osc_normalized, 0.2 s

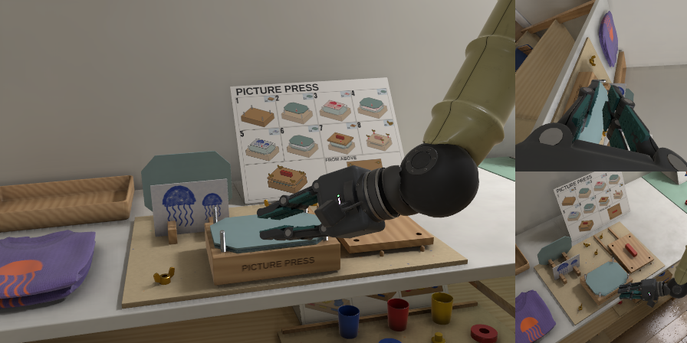R 611 126 124, 69 61 -39, 53 -5 85, 18. Base. Camera -13 318 376, 93 -25 -26, -26 -96 -4

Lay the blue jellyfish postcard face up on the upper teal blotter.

[0.147, -0.022, 0.054, 0.074, 0.105, 0.029, 0.68, 0.000, 0.000, 0.000]
